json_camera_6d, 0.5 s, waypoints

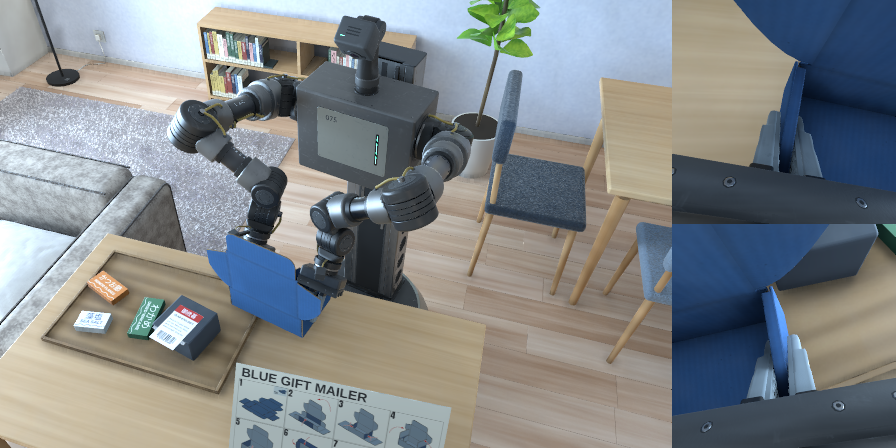R -249 158 1484, -31 94 14, -88 -34 33, 9. L -64 231 1417, -30 94 15, -88 -34 34, 9. Base. Camera 1227, 1 -73 -69
{"right": {"position": [-0.249, 0.158, 1.484], "rotation": [-0.359, 0.024, -0.933, -0.880, -0.340, 0.331], "gripper": 0.009}, "left": {"position": [-0.064, 0.231, 1.417], "rotation": [-0.367, 0.033, -0.930, -0.880, -0.336, 0.336], "gripper": 0.009}, "base": [0.000, 0.000, 0.000]}

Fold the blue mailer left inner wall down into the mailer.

{"right": {"position": [-0.249, 0.156, 1.484], "rotation": [-0.362, 0.028, -0.932, -0.882, -0.333, 0.333], "gripper": 0.000}, "left": {"position": [-0.064, 0.231, 1.417], "rotation": [-0.369, 0.024, -0.929, -0.880, -0.330, 0.341], "gripper": 0.007}, "base": [0.028, 0.003, 0.186]}
